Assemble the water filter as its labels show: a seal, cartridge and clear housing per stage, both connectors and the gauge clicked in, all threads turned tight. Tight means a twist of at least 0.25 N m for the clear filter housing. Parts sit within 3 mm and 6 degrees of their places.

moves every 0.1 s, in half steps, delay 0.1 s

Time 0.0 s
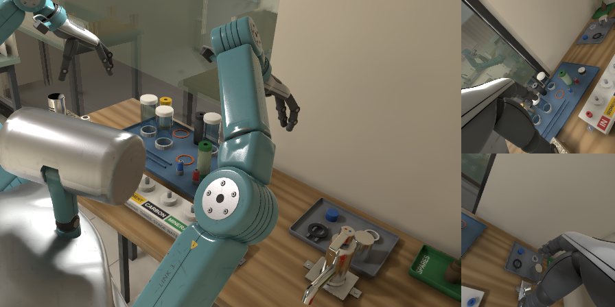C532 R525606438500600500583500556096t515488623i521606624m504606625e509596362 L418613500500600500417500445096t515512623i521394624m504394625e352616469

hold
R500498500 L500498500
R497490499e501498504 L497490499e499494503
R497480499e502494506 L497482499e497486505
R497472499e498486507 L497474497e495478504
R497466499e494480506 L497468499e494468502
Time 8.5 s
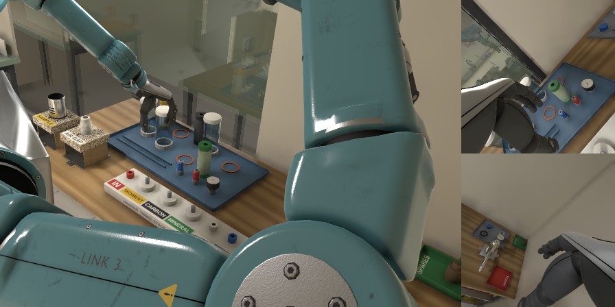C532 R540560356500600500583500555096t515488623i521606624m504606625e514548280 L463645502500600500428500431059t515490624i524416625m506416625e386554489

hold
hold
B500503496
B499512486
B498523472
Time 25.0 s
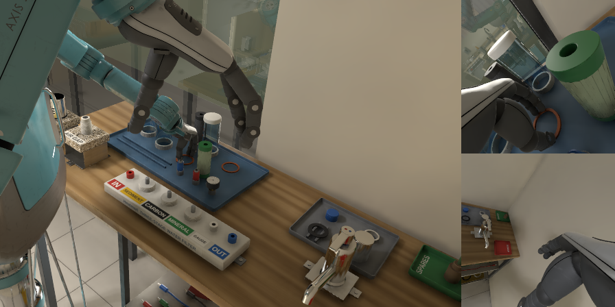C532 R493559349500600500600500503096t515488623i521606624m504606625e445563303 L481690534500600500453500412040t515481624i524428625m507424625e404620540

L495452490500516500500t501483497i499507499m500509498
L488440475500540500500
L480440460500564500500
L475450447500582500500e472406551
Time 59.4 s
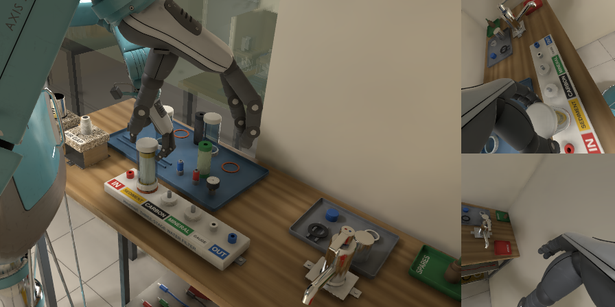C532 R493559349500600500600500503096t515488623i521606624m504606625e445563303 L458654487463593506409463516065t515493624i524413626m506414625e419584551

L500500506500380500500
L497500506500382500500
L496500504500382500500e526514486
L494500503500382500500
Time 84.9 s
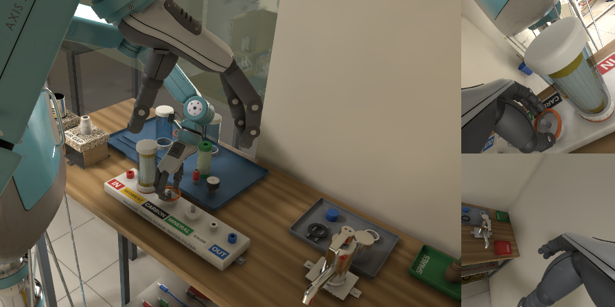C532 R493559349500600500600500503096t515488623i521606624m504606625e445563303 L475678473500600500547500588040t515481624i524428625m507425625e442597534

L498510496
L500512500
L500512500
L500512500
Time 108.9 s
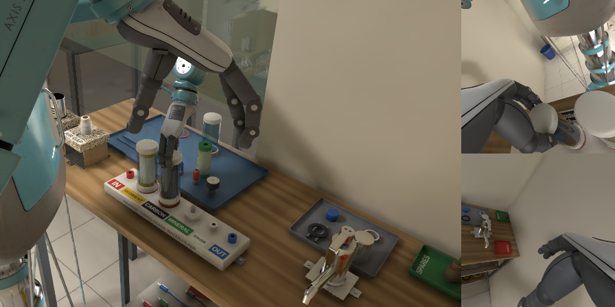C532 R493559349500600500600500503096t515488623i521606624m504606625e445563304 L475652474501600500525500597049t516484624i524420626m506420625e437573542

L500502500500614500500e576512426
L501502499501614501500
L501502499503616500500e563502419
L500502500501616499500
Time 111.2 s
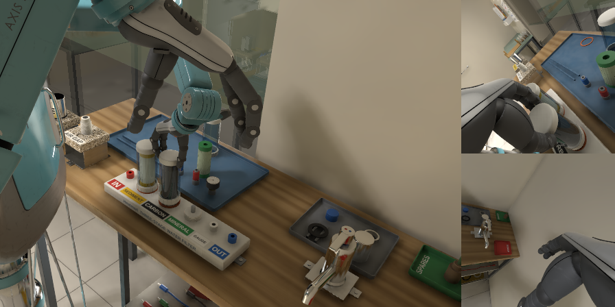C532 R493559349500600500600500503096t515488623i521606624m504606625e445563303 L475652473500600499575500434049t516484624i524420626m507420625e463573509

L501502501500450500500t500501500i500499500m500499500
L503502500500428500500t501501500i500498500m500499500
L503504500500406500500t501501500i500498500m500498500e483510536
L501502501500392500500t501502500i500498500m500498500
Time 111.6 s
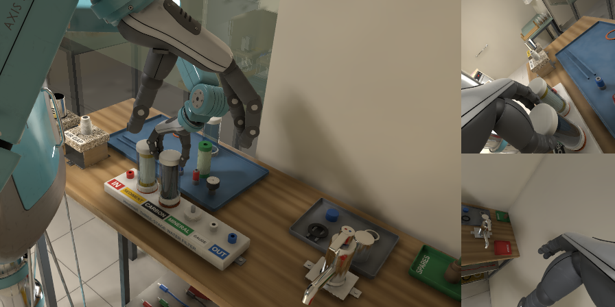C532 R493559349500600500600500503096t515488623i521606624m504606625e445563303 L475652473500600500592500462053t515486624i524418626m507418626e462575512

L500498503500386500500t501508500i500494500m500494500
L499498501500386500500t500506500e452502573
L499498501500386500500t500503500i499497500m500497500
L499496501500386500500i499502500m500501500e438494576
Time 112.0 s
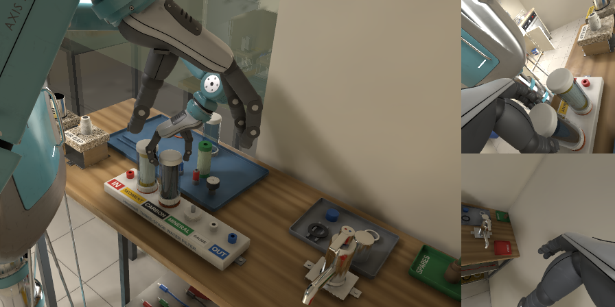C532 R493559349500600500600500503096t515488623i521606624m504606625e445563303 L475653473500600500592500540064t516492625i524413626m507413626e454576525

L499498501497388500500t500499500i500503500m500503500
L499498501497388500500i500503500e428486567
L499496501500392500500t500499500
L497498500500398500500
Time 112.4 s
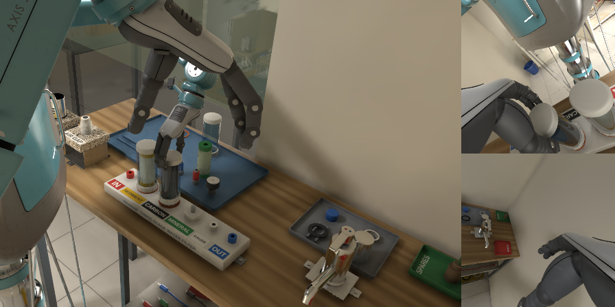C532 R493559349500600500600500503096t515488623i521606624m504606625e445563304 L475652474500600500533500594062t516492625i524415626m507415626e440575540

L499498499499412499500
L499498499499428499500
Re500498500 L500498497499438501500e477494514
L500498497499440501500
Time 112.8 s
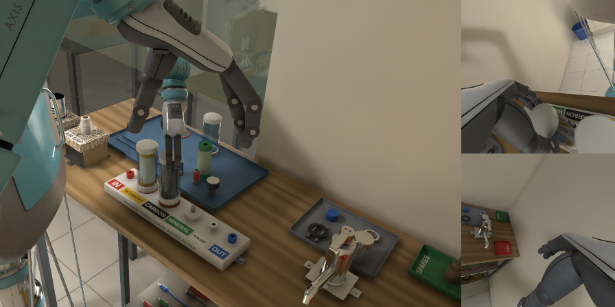C532 R493559349500600500600500503096t515488623i521606624m504606625e445563303 L475652474500600501470499595061t516491625i524416626m507415626e431570547

L499498499500436500500
L500498500500434500500
L503498500500432500500
L503500500500422500500
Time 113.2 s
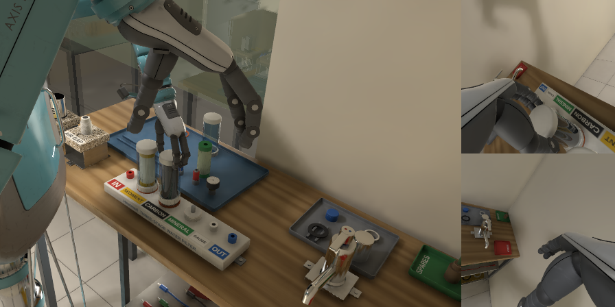C532 R493559349500600500600500503096t515488623i521606624m504606625e445563303 L474651473499600500432499573061t516491625i524416626m507415626e426574549

L503500500500406497500
L503498500500394497500
L503498500499388499500e577540443
L501500499500386500500
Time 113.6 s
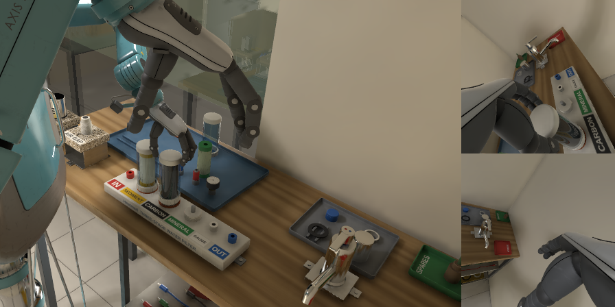C532 R493559349500600500600500503096t515488623i521606624m504606625e445563303 L475651473499600500401499517061t516491625i524416626m507415626e431582546

L501500499500384500500e587544414
L500500500503406500500
L500500500503450500500
hold
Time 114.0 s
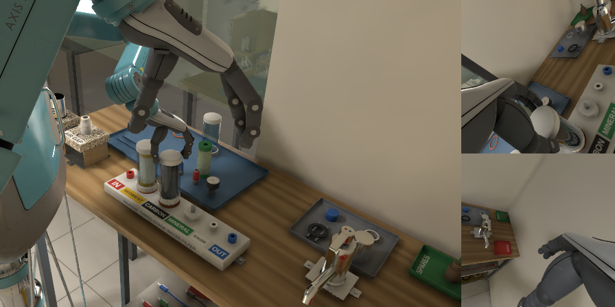C532 R493559349500600500600500503096t515488623i521606624m504606625e445563303 L475651473500600499418500443061t516491625i524416626m507415626e447591531

L499500501501498501500
L500500500
hold
hold
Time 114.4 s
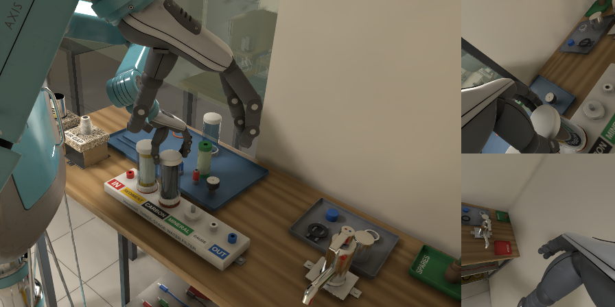C532 R493559349500600500600500503096t515488623i521606624m504606625e445563303 L475651473500600500422500438061t516491625i524416626m507415626e448592529

hold
L500500500500510500500t499495500i500504500m500505500
L500500500500520500500
L500500500500534500500i500505500m500505500
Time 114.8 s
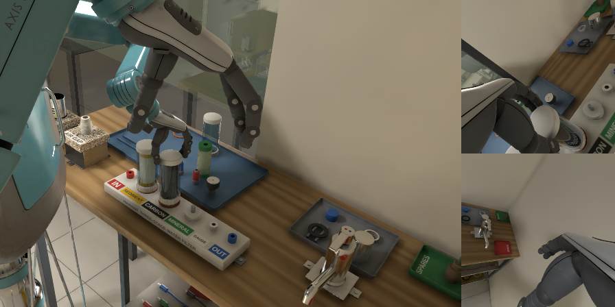C532 R493559349500600500600500503096t515488623i521606624m504606625e445563303 L475651473500600500421500438061t516491625i524416626m507415626e448591529

L499502501500552500500t500501500i500501500m500501500
L499502501500580500500t501487498i499506499m500506498e446462562
L500500500499604501500t502473495i499512498m499513496
L500500500499614501500t502463491i499518497m499517495
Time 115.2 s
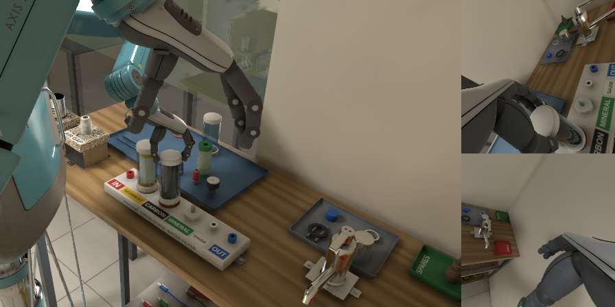C532 R493559349500600500600500503096t515488623i521606624m504606625e445563303 L475651473500600500404500474053t516488624i524420626m507420625e441587538

L500498500499614499500e423454554
L499498501499602499500t502463489i498520496m500519495
L499500499497588500500t502464490
L499500499499578501500t501469492i498517497m500517496e501458501
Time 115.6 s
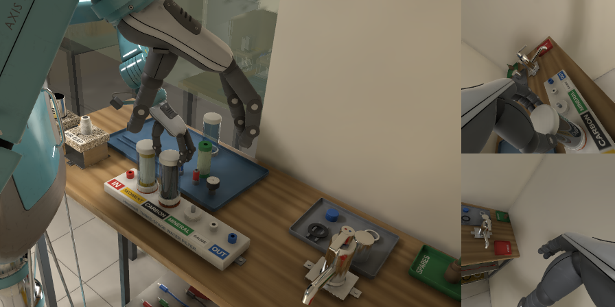C532 R493559349500600500600500503096t515488623i521606624m504606625e445563303 L475651473500600501413499550049t516485624i524421625m506421625e427578549

L500498500499568501500t500476495i499514498m500514497
L500498500500560500500t500482497i499511499m500511498
L500500500501554499500t500487498i500508499m501508498e518488489
L501500501501554499500t500490499i500506500m501506499e510516495
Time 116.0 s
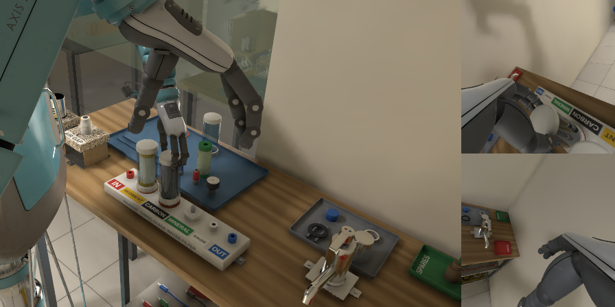C532 R493559349500600500600500503096t515488623i521606624m504606625e445563303 L475651473499600500448500586050t515485624i524421625m506421625e429570548

L501500501500562500500t499492499i499505499
L500500500499576501500t499487498i499508499m500508499
L500500500499584501500t500477496i498513498m500513497
L500500500500596500500t502466491i498519497m499518495
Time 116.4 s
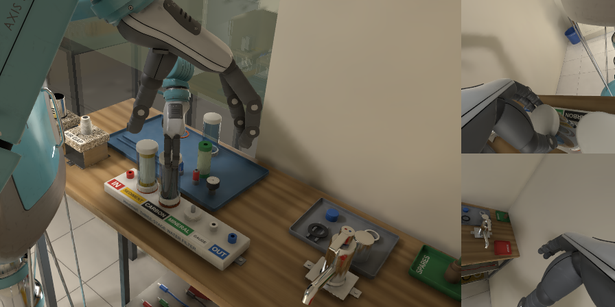C532 R493559349500600500600500503096t515488623i521606624m504606625e445563303 L475652473500600500490500600051t515486624i524420625m507421625e433573545

L500500500500608500500t502464490i498520496m499519494e568512446
L500498500500616500500t502465491m500519495
L500498500500618500500t501468492i498518497m500517496e575504425
L499498499500618500500t501472494i498515498m500515497
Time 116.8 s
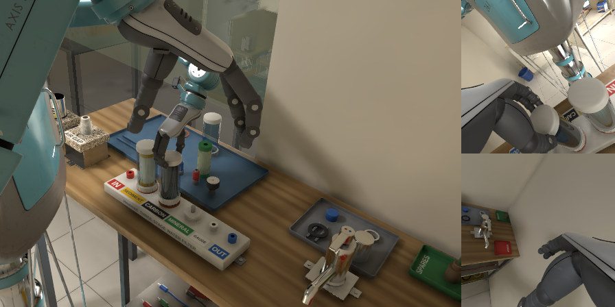C532 R493559349500600500600500503096t515488623i521606624m504606625e445563303 L475652473500600500561500579049t515485624i524421625m506421625e446577535

L499500501500618500500t500479496i499512498m500512497e558496423
L500500500500618500500t500484498i499509499m500509498
L500500500501620499500t499489498i499506499m501507498e538488435
L500500500501618499500t499491499i499505500m501505499
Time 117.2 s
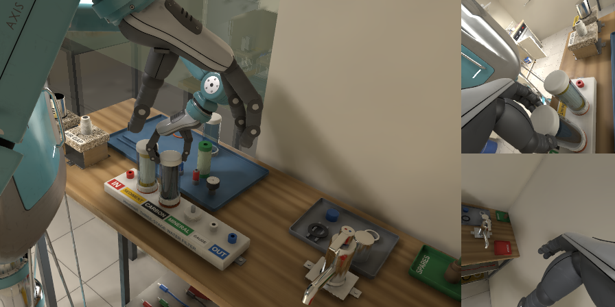C532 R493559349500600500600500503096t515488623i521606624m504606625e445563303 L475652473500600499600500507050t515486625i524421625m506421626e458577519

L500500500501614499500t499490499e521482457
L500498500500580500500t500483498i499509499m500509498
Lt501473495i499514498m500514497
L500500500500506500500t502466491i498518496m499517495
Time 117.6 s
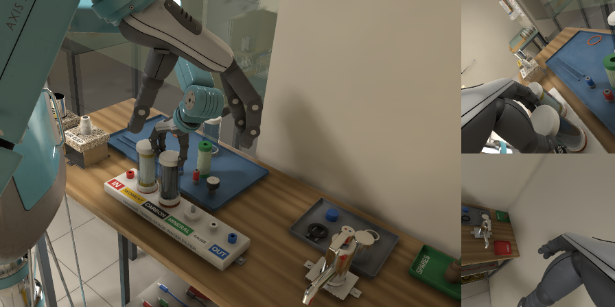C532 R493559349500600500600500503096t515488623i521606624m504606625e445563303 L475652473500600500577500436051t515486624i524421626m507421626e463574510

Lt502468492i498517497
Lt501470493i498515497m500515496
L500498500500496500500t501482497i499509499m500509498
L500498500500486500500t500497500i500502500m500502500
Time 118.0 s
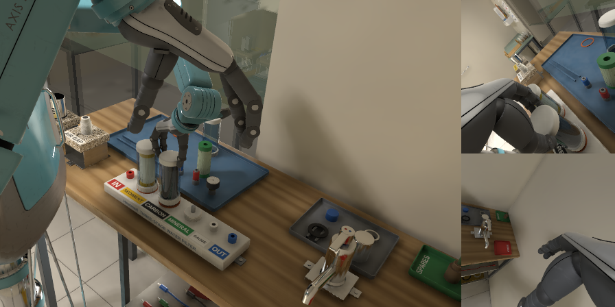C532 R493559349500600500600500503096t515488623i521606624m504606625e445563303 L475652473500600500575500434049t515486624i524422625m506422625e463574510

L500498500500468500500t500501500i500499500m500499500
L500500500500444500500t501501500i500498500m500499500
L500500500500420500500t501501500i500498500m500498500e486508530
L500500500500402500500t501502500i500498500m500498500
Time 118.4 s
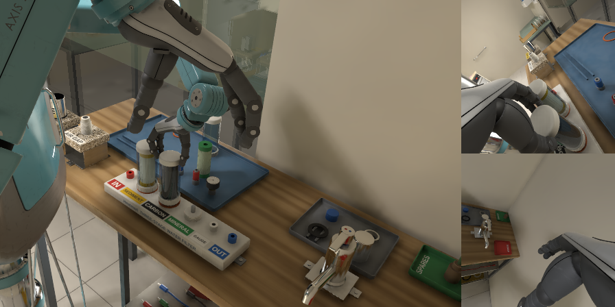C532 R493559349500600500600500503096t515488623i521606624m504606625e445563303 L475652473500600500591500459054t514488624i524419626m506420626e462576512

L500500500500394500500t501504500i500496500m500495500e470506554
L499500501500390500500t500503500m500497500
L501500501500388500500t500501500i499498500e452502570
L500500500499390499500
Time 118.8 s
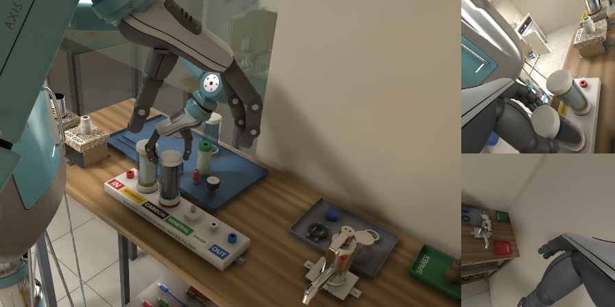C532 R493559349500600500600500503096t515488623i521606624m504606625e445563303 L475652473500600501594500535061t515491624i524416626m506416626e456577522

L499500501499390499500e434498575
L499500501499390501500
L499500501499390501500e428490564
L499502501500392500500
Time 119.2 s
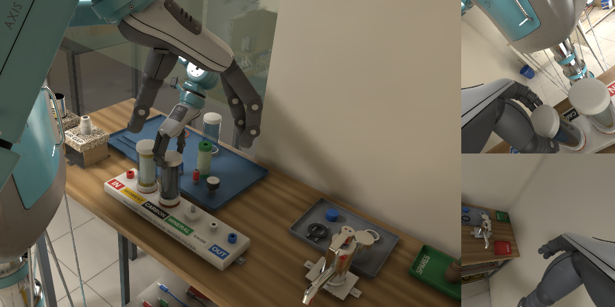C532 R493559349500600500600500503096t515488623i521606624m504606625e445563303 L475652473500600500540500592061t515491624i524416626m506416626e443577537

L500500500500398500500e444474541
L500498497499416499500
L500498497499432499500
L499500499499438501500e472500515
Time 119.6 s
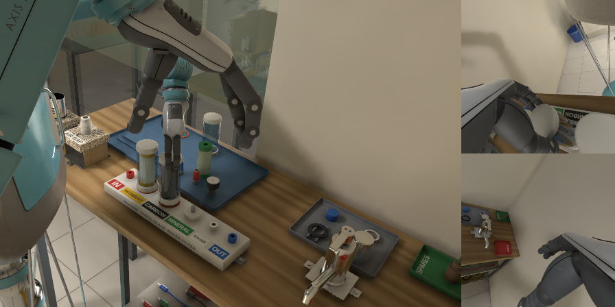C532 R493559349500600500600500503096t515488623i521606624m504606625e445563304 L475652473500600501475499597061t515491624i524416626m506416626e431572546

L499500499499440501500
L500500500500438500500
L501500501500436500500
L503500500500432500500
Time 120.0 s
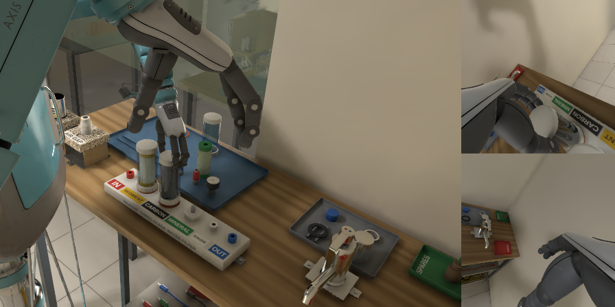C532 R493559349500600500600500503096t515488623i521606624m504606625e445563303 L474652473499600500436499577061t515491624i524416626m506416626e427574549

L503500500501420499500
L503498500500406497500e530534482
L503498500500396497500
L503498500499390499500
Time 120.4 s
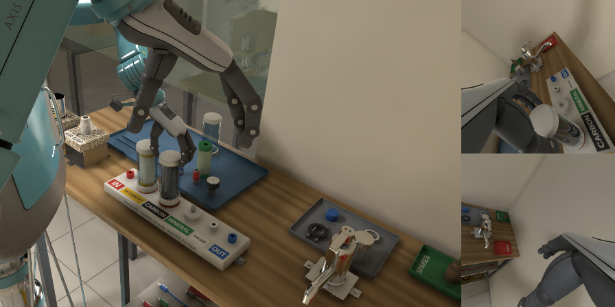C532 R493559349500600500600500503096t515488623i521606624m504606625e445563303 L475652473499600500404499527061t515491624i524416626m506416626e428581548

L501500499500388500500e585544428
L501500499500392500500
L501500499503424500500
L499502499503466500500
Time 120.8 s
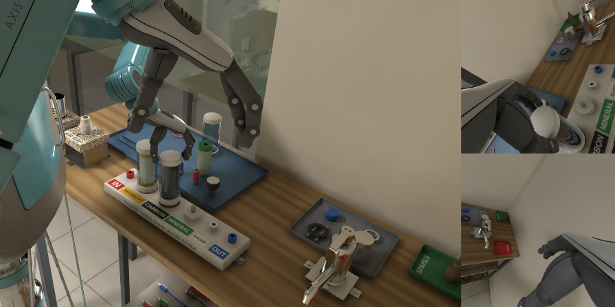C532 R493559349500600500600500503096t515488623i521606624m504606625e445563303 L475651473500600499412500452061t515491624i524416626m506416626e443590535

L499502501
hold
hold
L501500499500510500500t500496500i500504500m500505500
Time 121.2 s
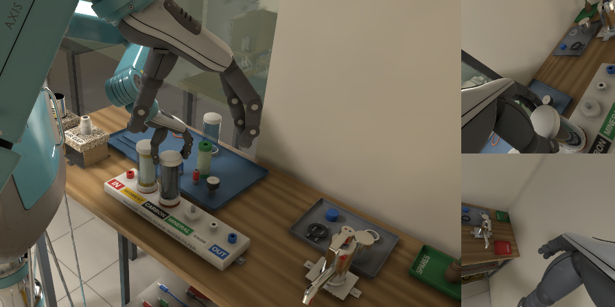C532 R493559349500600500600500503096t515488623i521606624m504606625e445563303 L475652473500600500416500446061t515491624i524416626m506416626e446592531

L500500500500520500500t500495500
L499500501500536500500t500495500i500505500m500506500e480478528
L499500501500552500500t500501500i500505500
L500500500500578500500t500488498i500506499m500506498
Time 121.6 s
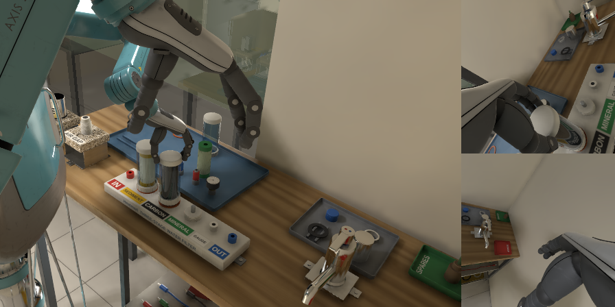C532 R493559349500600500600500503096t515488623i521606624m504606625e445563303 L475652473500600500407500463053t515488625i524420626m506420626e444590534

L500500500499600501500t501473495i499512498m500512496
L497500500499610501500t503462490i499516497m500517494e422452559
L497500500500610500500m500517495
L499500499500596500500t502463490i498519497m500520495e464458524
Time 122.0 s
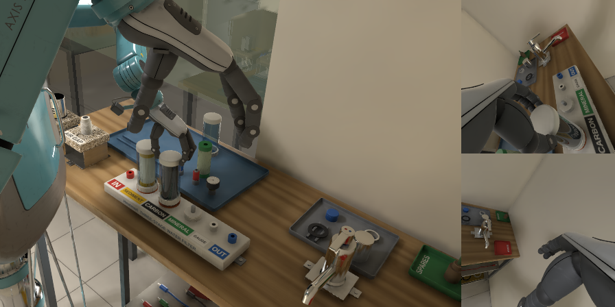C532 R493559349500600500600500503096t515488623i521606624m504606625e445563303 L475652473500600500405499532049t516485624i524421625m506421625e430582546

L499500499499580501500t502466491m500519495
L499500499499572501500t502471493i498516498m500516496e507460498
L499500499500566500500t502479496i499511498m500512497
L500500500500560500500t501485498i499508499m500509498
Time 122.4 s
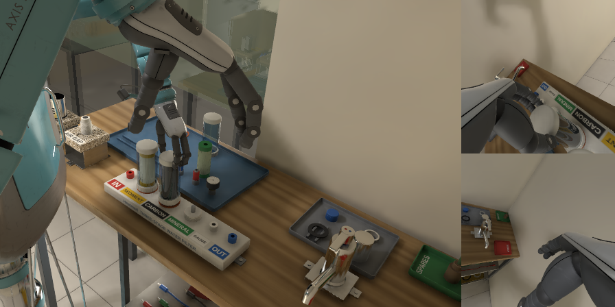C532 R493559349500600500600500503096t515488623i521606624m504606625e445563303 L475652473500600500438500579049t515485624i524421625m506421625e426574549

L500500500500558500500t501489499i499506500m500507499e522488488
L500500500500556500500t501491499i499505500m500506499e515514492
L499500501500566500500t500491499e511542494
L499500501500584500500t500485498i499508499m500509498
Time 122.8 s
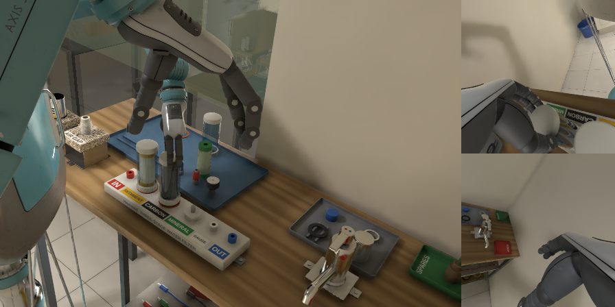C532 R493560349500600500600500503096t515488623i521606624m504606625e445563304 L475652473500600500475500597051t516486624i524421626m506421625e431571547

L499500501500598500500t501475496i499513498m500513497
L500500500500608500500t502467492i499518497m500518495
L500500500500614500500t502468492
L499500499500616500500t502470493i498517497
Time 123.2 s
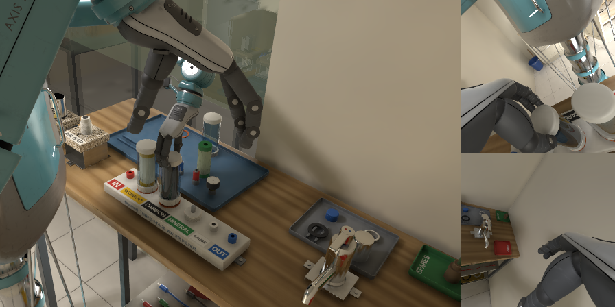C532 R493559349500600500600500503096t515488623i521606624m504606625e445563303 L475652473500600500545500589049t516485624i524421626m506421626e439578540

L499500499500616500500t501473494i498514497m500515496e568504426
L499500501500616500500t501477496i498512498m500513497
L499500501501614499500t500482497i499509499m501510498e554490427
L500500500501614499500t500487498i499507499m501508498e547480429
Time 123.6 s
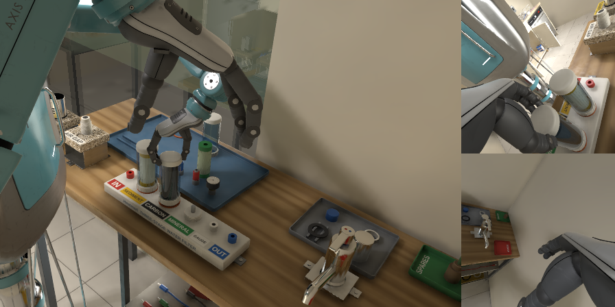C532 R493559349500600500600500503096t515488623i521606624m504606625e445563303 L475652473500600499596500527049t516486625i524421625m506422626e453580526

L500500500501616499500t500488498i499506499m501507498
L500500500500616500500e528484449
L500500500500600500500t500482498i499509499m500510498
L501498501501558501500t501473495i499513498m500514497
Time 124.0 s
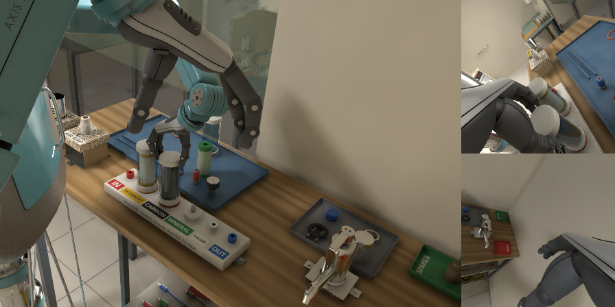C532 R493560349500600500600500503096t515488623i521606624m504606625e445563303 L475652473500600499585500447050t516486624i524421625m506422625e461577513

L500498500501520499500t501466491i499517497m500517495
Lt501468492m500517495
L500500500500500500500t501471494i498515498m500516496
Lt501474495i498513498m500514497
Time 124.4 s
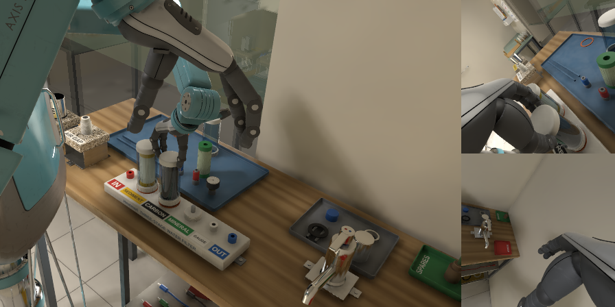C532 R493559349500600500600500503096t515488623i521606624m504606625e445563303 L475652473500600500575500434049t515485624i525422625m506422626e462576510

Lt501480497i498510499m500511498
L500500500500492500500t500491499i499504500m500505499
L500500500500480500500t500500499i501500500m500500499
L500500500500458500500t500501500i500499500m500499500
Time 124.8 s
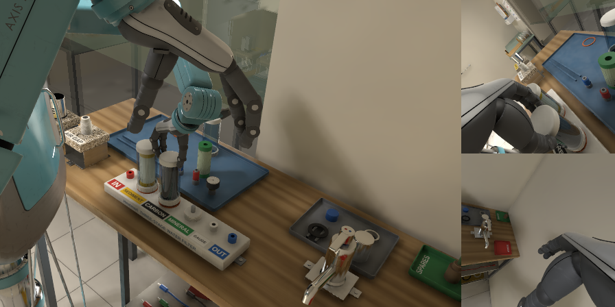C532 R493559349500600500600500503096t515488623i521606624m504606625e445563303 L475652473500600500577500437051t514486624i524421626m506421626e462576510

L500500500500434500500t501501500i500498500m500499500e488506525
L500500500500410500500t501501500i500498500m500498500
L501500501500392500500t501503500i500496500m500496500e472506551
L501500501500384500500t501504500i500496500m500495500
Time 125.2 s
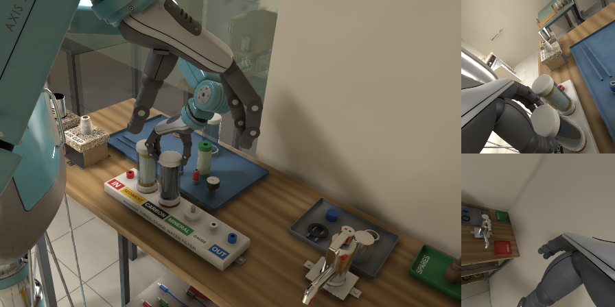C532 R493559349500600500600500503096t515488623i521606624m504606625e445563303 L475652473500600500599500484055t515489624i525419626m506419626e460578515

L499500501500382500500t500503500i499497500m500497500
L497500500499382499500t500501500i499499500e442502577
L500500500499382499500
L500500500497382500500t500499500e425492575
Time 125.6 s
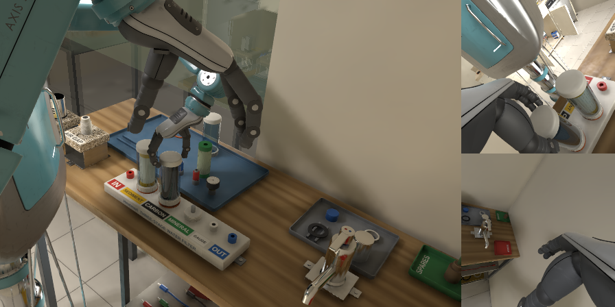C532 R493559349500600500600500503096t515488623i521606624m504606625e445563303 L475652473501600501577499564062t515492624i524415626m506415626e451579529

L499500501499382501500
L499500501500390500500
L499500499499404499500e444478541
L499500499499414499500
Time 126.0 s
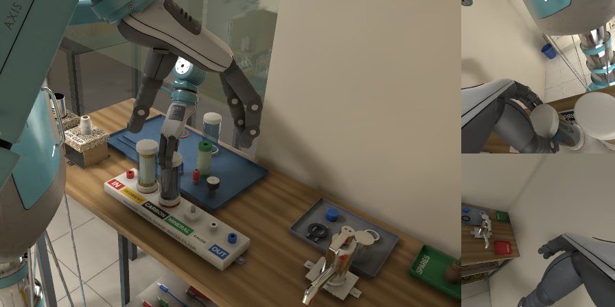C532 R493559349500600500600500503096t515488623i521606624m504606625e445563303 L475652474500600501505499600061t515491624i524415626m506415626e436577543

L500498500500422500500
L499498499499430501500
L497500497499436501500e470522515
L499500499500434500500
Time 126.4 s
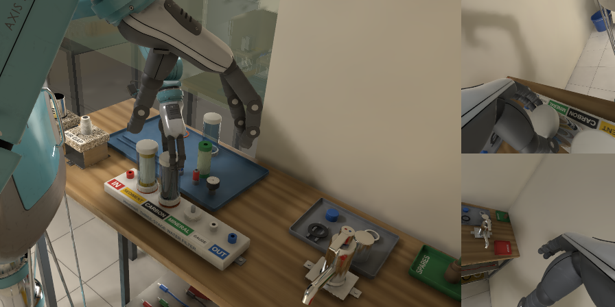C532 R493559349500600500600500503096t515488623i521606624m504606625e445563303 L475652473500600500453499588061t515491624i524415626m506415626e428573548

L501500501500428500500
L503500500499424499500
L504500501500418497500
L503500500501404499500
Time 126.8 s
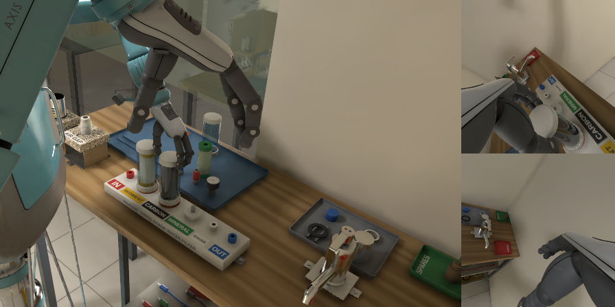C532 R493559349500600500600500503096t515488623i521606624m504606625e445563303 L474652473499600500416499554061t515491624i524415626m506415626e424580549

L503498500500390500500e565544456
L503498500499382499500
L501500499501390499500e583546430
L500500497501432499500
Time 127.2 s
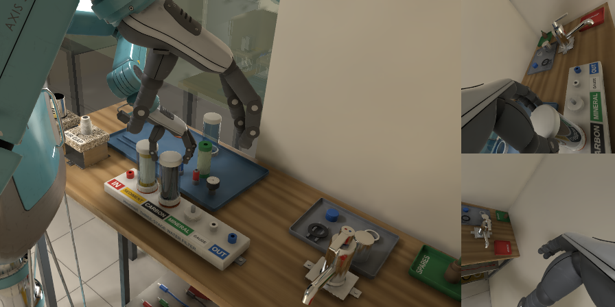C532 R493559349500600500600500503096t515488623i521606624m504606625e445563303 L475652473500600499402500479061t515491624i524415626m506415626e435589542

hold
L499502501501496501500
hold
Lt500499500m500501500
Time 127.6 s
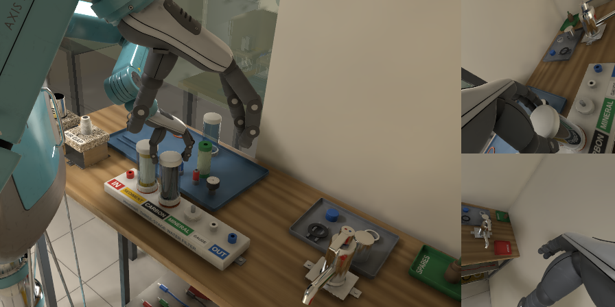C532 R493559349500600500600500503096t515488623i521606624m504606625e445563303 L475652473500600500409500459061t515491624i524415626m506415626e442593535

L501500499500506500500t500495500i500504500m500505500
L500500500500514500500
L499500501500528500500t500495500i500504500m500505500
L500500500500544500500t500501500i500505500m500504500
